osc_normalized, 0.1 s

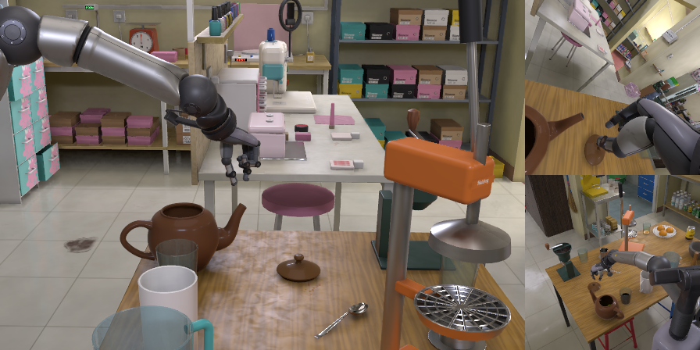R 593 -26 190, 5 3 -100, 82 57 6, 9, tips 12 24 105, 13 54 107, 5 36 61, -8 34 54. Camera 478 -1107 548, 14 94 -31, 99 -14 1

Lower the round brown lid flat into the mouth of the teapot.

[0.118, -0.041, -0.062, -0.012, 0.013, -0.024, 0.37, 0.000, 0.000, 0.000, 0.000, 0.000, 0.000, 0.000, 0.000, 0.000, 0.000, 0.000, 0.000]
